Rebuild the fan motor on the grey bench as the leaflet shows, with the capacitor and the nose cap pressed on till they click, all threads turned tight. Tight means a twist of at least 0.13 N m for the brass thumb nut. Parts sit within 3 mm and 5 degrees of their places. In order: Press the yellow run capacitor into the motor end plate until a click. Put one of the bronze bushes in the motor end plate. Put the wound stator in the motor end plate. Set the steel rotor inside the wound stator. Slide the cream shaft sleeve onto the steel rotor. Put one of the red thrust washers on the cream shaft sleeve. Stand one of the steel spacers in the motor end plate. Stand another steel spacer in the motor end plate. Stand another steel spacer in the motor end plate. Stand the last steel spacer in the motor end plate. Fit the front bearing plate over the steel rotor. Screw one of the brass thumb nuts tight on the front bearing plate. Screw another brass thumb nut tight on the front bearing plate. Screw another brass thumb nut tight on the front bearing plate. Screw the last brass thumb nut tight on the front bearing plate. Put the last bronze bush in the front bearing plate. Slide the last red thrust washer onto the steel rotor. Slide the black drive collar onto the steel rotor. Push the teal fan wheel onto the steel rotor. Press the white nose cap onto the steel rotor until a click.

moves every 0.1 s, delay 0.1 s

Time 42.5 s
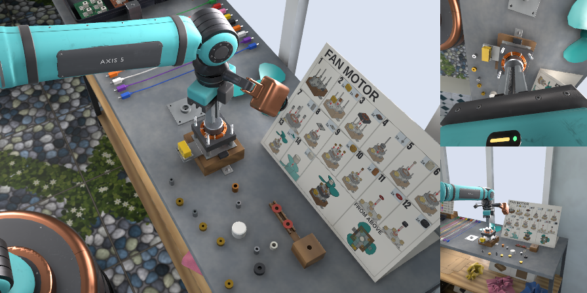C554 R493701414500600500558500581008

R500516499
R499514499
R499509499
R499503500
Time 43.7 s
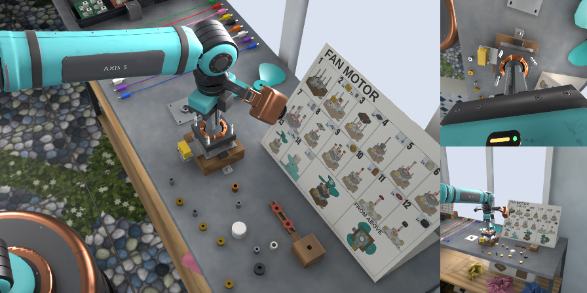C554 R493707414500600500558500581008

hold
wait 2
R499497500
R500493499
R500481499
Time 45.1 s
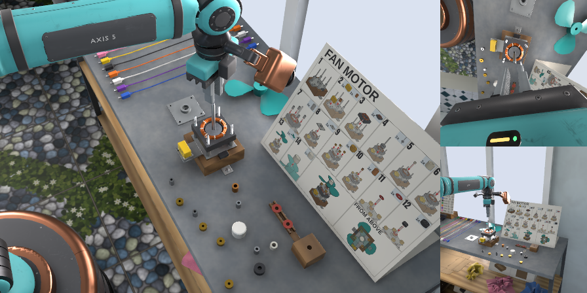C554 R494679412500600500558500581018

R523525455
R525537449
R526543447
R527544446
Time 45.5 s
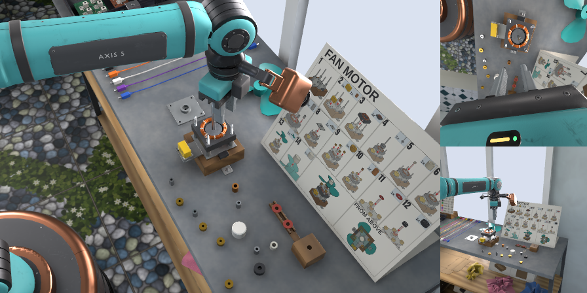C554 R501684399500600500558500581030

R526545446
R527545446
R527545446
R527544446
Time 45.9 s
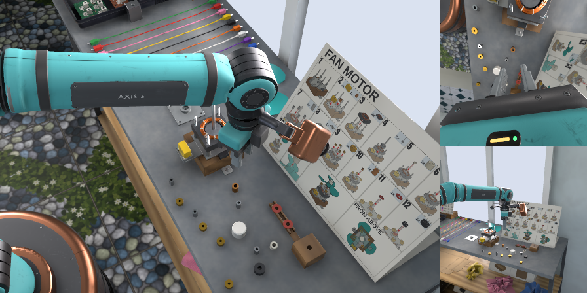C554 R511700380499600500558500581030

R527545447
R526545447
R525543449
R522537455
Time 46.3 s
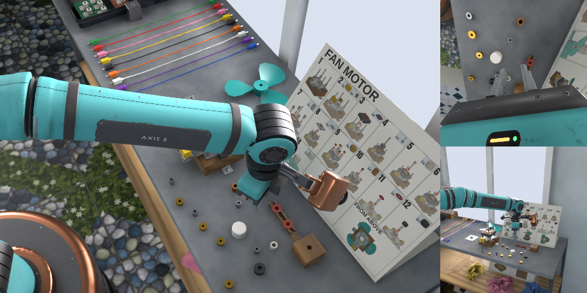C554 R520715363500600501558500581030

R518530463
R512520475
R507512486
R503505494
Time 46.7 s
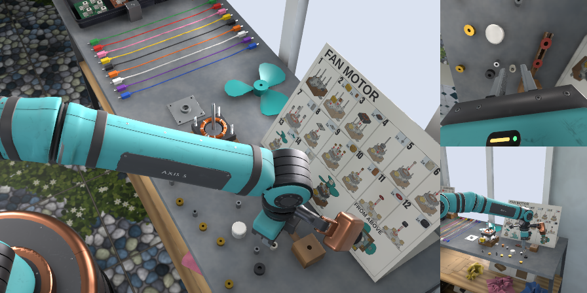C554 R526724352500600500558500581030

hold
hold
hold
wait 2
R499498501
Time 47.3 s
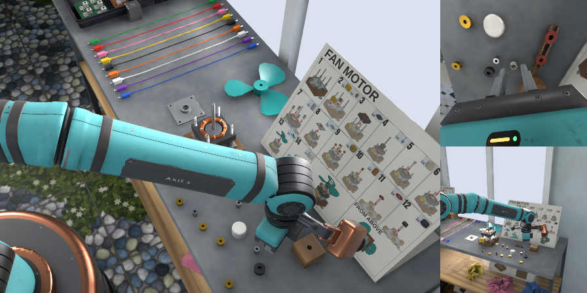C554 R527726350500600500558500581030

R499498502
hold
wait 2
R498500501
R498503501
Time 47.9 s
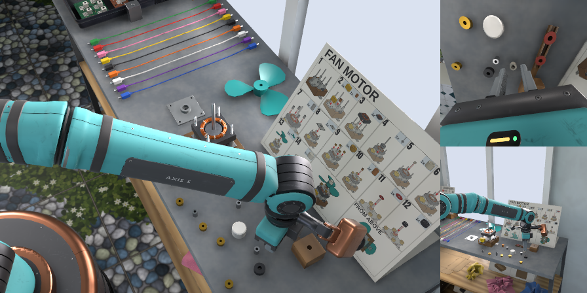C554 R527726350500600500558500581030

R498508501
R499512501
R499512501
R500508501
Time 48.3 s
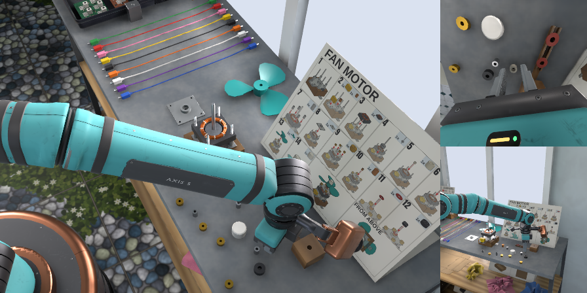C554 R526729351500600500558500581030

hold
hold
R499500500500500500470
hold
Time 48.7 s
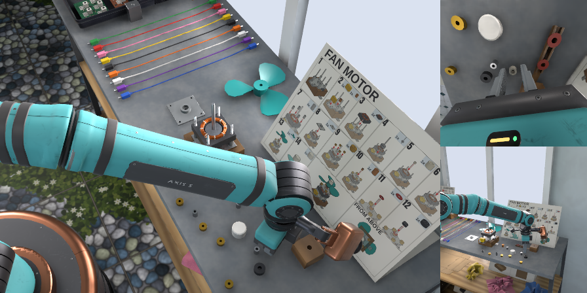C554 R527731351500600500558500581030

hold
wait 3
R499497501
R498493501
R497483504
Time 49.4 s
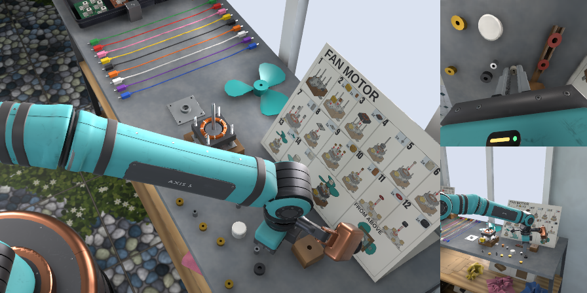C554 R527731351500600500558500581015

R495473508
R490462518
R485456528
R479455539
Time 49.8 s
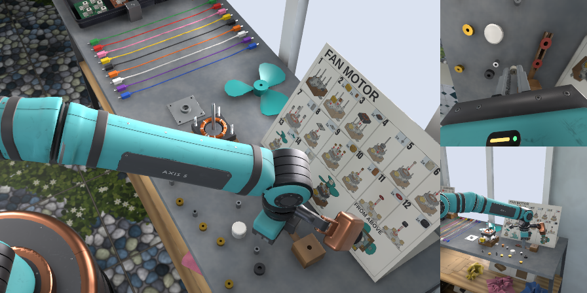C554 R524720355500600500558500581015

R475457546
R473459551
R471460553
R471460554
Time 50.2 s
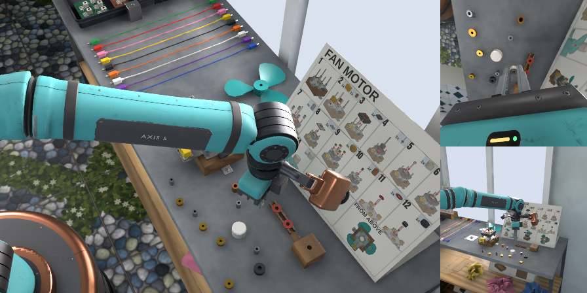C554 R517709368500600500558500581015

R471460553
R471460553
R472460553
R472460553
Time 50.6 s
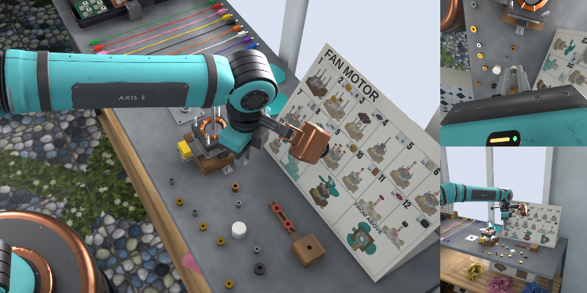C554 R507694388500600499558500581015

R472461553
R472467552
R473475549
R476488542
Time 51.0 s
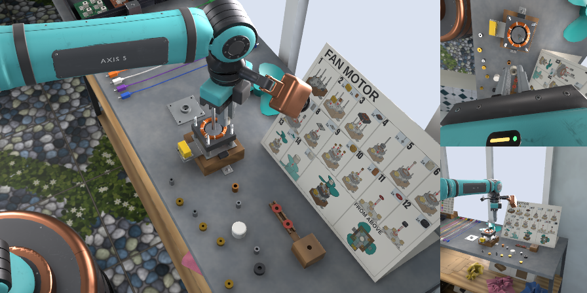C554 R499684403500600499558500581015

R482498533
R488504522
R493505512
hold
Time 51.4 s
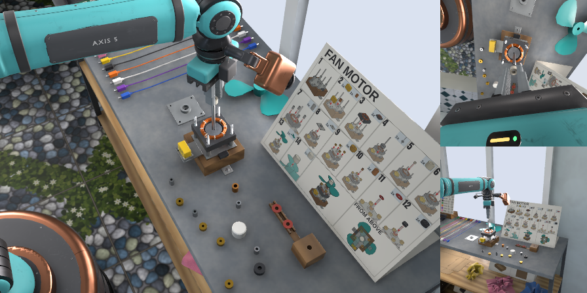C554 R494683414500600500558500581015

R498501501
hold
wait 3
R500499498
hold
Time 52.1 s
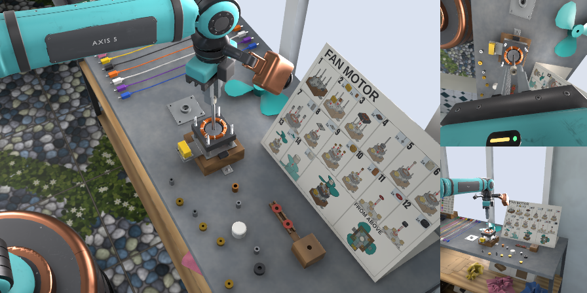C554 R493684414500600500558500581015

hold
R499499499
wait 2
R499501499
R499503499
R499505499
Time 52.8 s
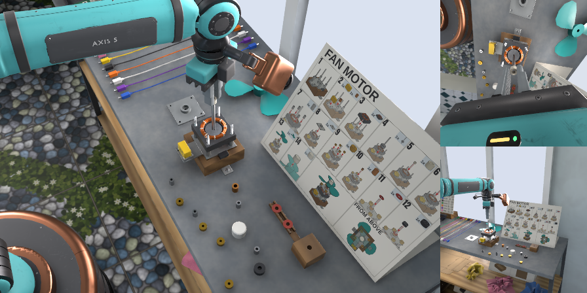C554 R493684414500600500558500581015

R499504499
R499503499
hold
hold
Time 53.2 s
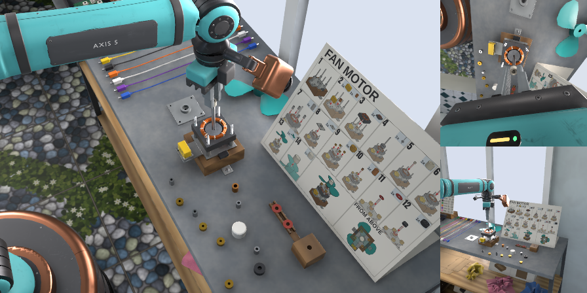C554 R493686414500600500558500581015

hold
R499503500
R499509500
R499520500
R500529499
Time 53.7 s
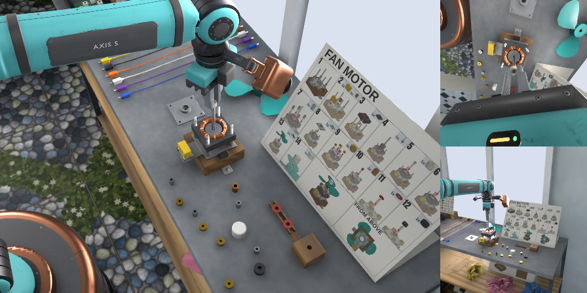C554 R493687414500600500558500581015

R499535499
R499537499
R499536499
R499532499
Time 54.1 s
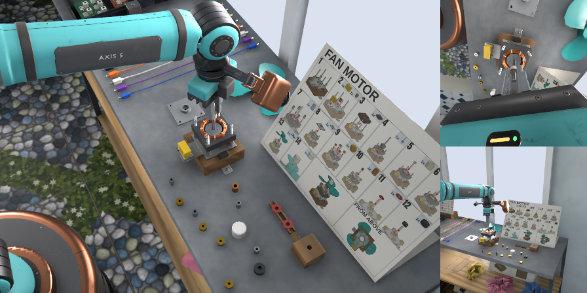C554 R493698414500600500558500581015

R499524499
R499515499
R499507500
hold
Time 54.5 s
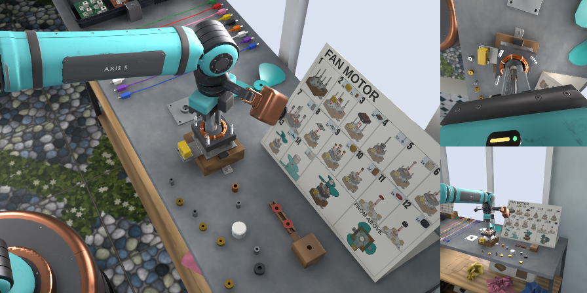C554 R493707414500600500558500581015

hold
hold
R499499499500500500510
R499499499500500500507
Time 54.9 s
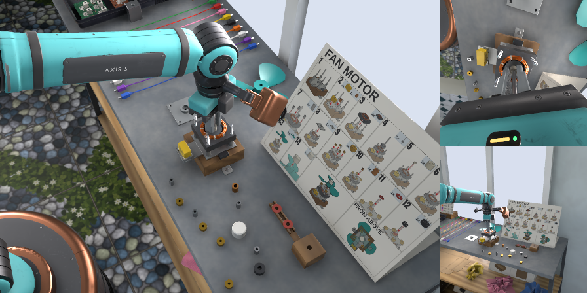C554 R493708414500600500558500581015

hold
hold
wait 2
R500497500
R500493500
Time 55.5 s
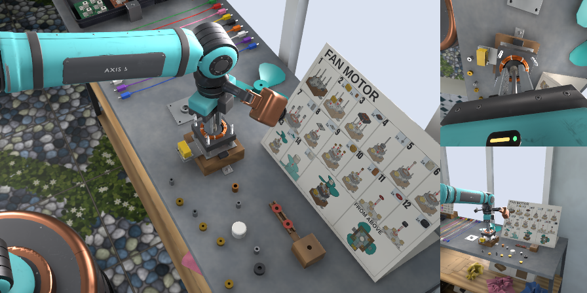C554 R493708414500600500558500581022

R500482499
R499469499
R500452498
R501440498500501500500
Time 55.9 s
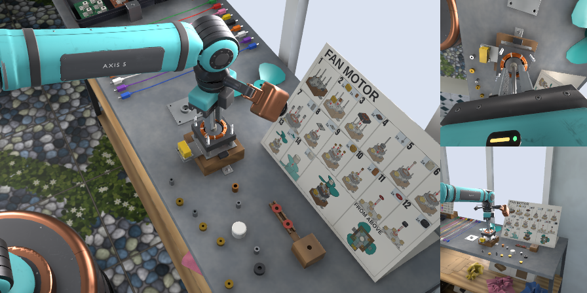C554 R493702414500600500558500581022

R503436496
R505441493500502500500
R510461487500504500500
R516483480500506500512
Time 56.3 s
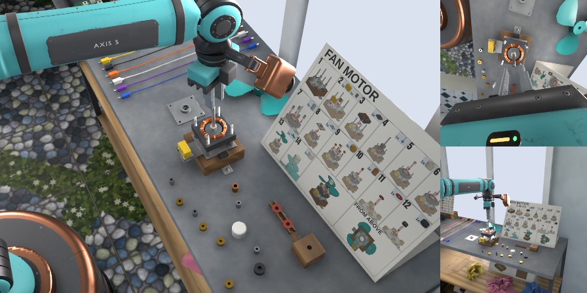C554 R495681412500600500560500580022

R523510472500508500500
R528530466500510500500
R531542463500511500500
R533548461500512500500
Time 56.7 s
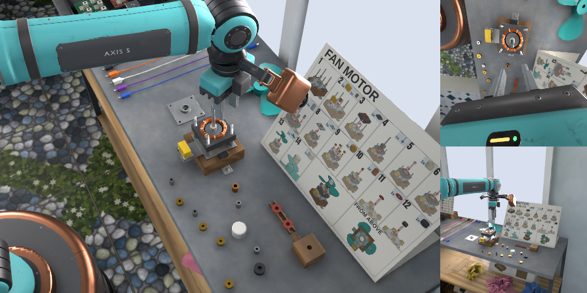C554 R502686404500600500566500575034

R534549460500512500500
R533550460500512500500
R533550460499512499500
R533549460499512499500
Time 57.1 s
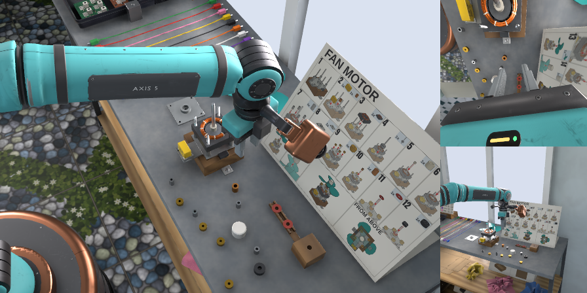C554 R513702391499600501576500565034

R533549461499512499500
R532547463500511499500
R528542467500510500500
R522534472500508500500
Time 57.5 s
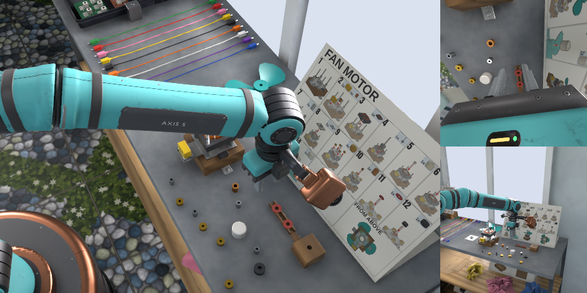C554 R524718379500600500584500554034

R515522481
R508512489499503499500
hold
R500501499
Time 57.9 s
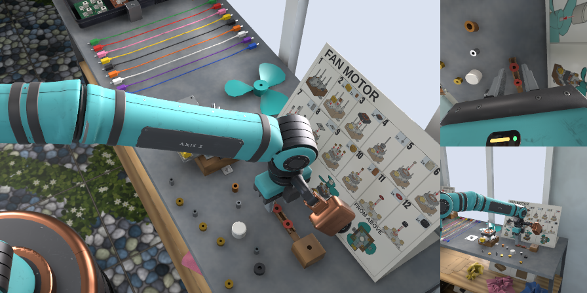C554 R530726373500600500587500549034

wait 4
R499498501
hold
hold
R499500501
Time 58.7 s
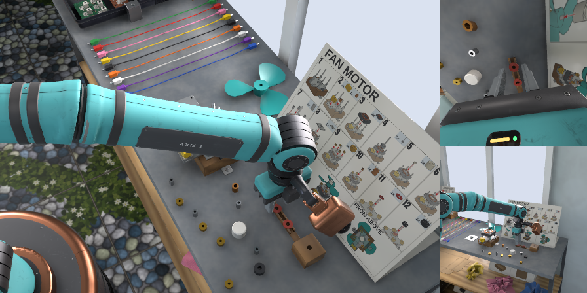C554 R530726373500600500587500549034

R499502500
R499507500
R499511500
R499512500
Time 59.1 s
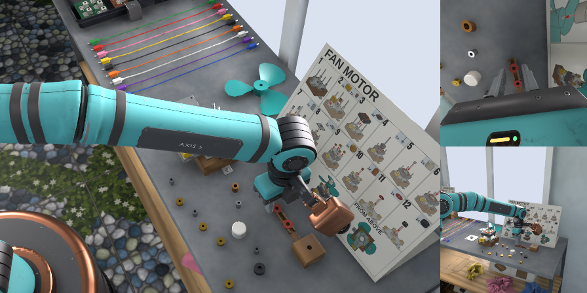C554 R529728373500600500587500549034

R500509501
hold
hold
R499499500
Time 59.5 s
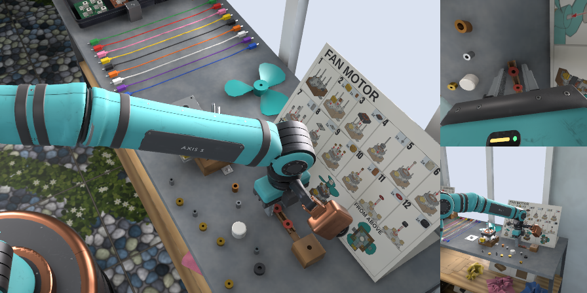C554 R530731373500600500587500549034

R499499500500500500466
hold
hold
hold
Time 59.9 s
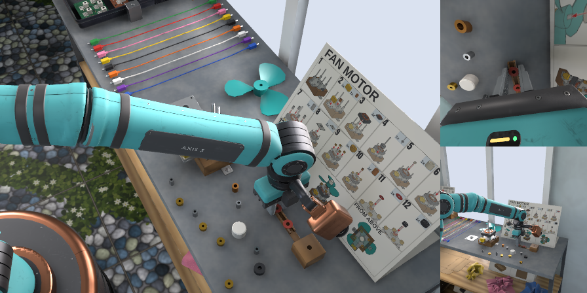C554 R530731373500600500587500549021

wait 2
R499496500
R498493500
R496483503
R493473507
R487462514
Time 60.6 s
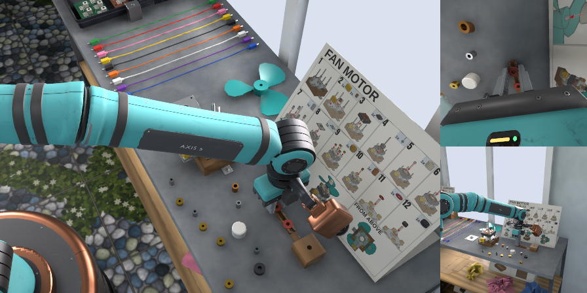C554 R529728373500600500587500549021

R481454522
R473452529
R469451535
R466452538
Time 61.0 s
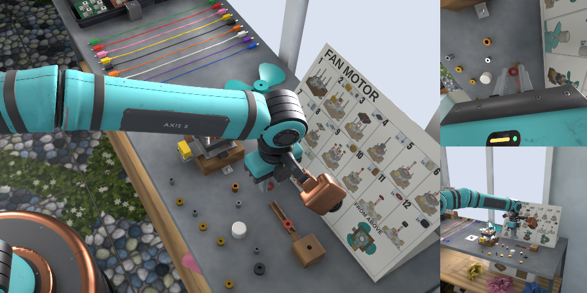C554 R522713382500600500587500549021

R465452539
R465453539
R464453539
R465454539
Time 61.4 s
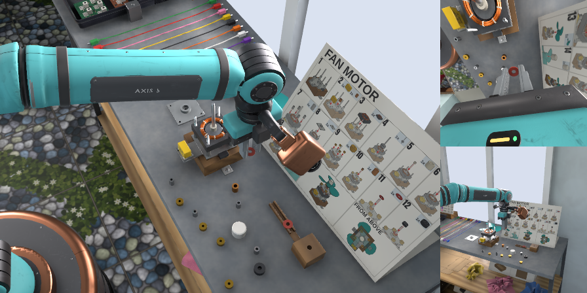C554 R511698395500600499587500549021

R465455539
R465463539
R466473537
R471489532
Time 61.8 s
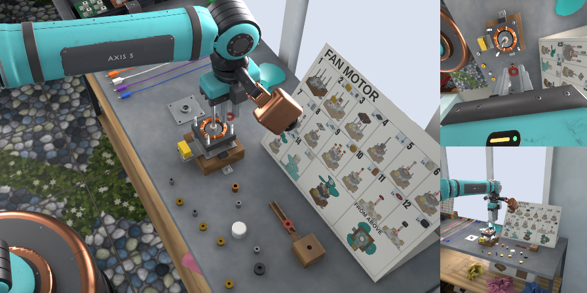C554 R501686406501600499587500549021

R477501525
R485507516
R491507509
hold
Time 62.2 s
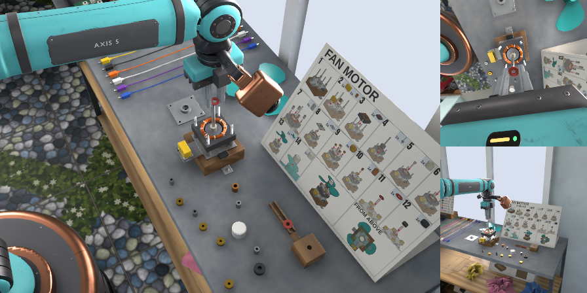C554 R494686414500600499587500549021

R498501501
hold
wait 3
R500499498
hold
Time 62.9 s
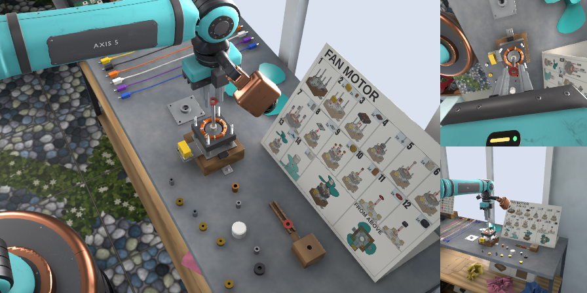C554 R493687415500600500587500549021

hold
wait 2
R499501499
R499503499
R499504499
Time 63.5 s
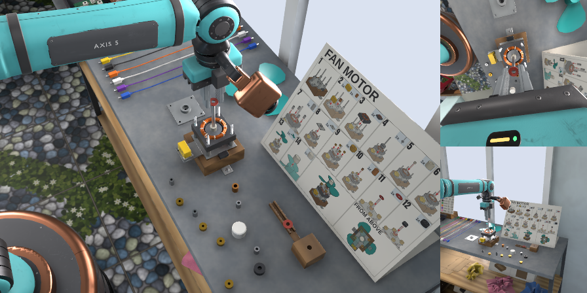C554 R494687414500600500587500549021

R499504500
R499503500
hold
hold
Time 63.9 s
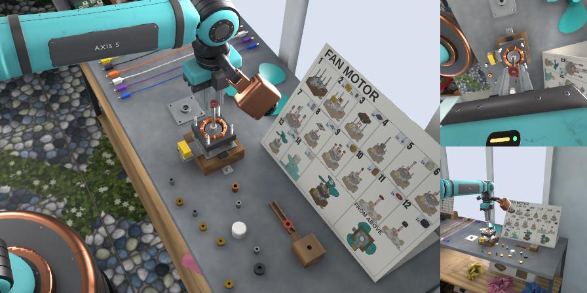C554 R493688414500600500587500549021

hold
R499506499
R499514499
R499525499
